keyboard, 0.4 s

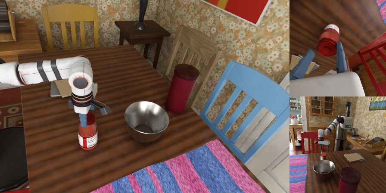R -139 550 472, 0 100 1, -9 1 -100, 78. Camera 719, 10 63 77, 99 -15 0

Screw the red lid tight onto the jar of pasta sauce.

> a1 r17 w3 q1
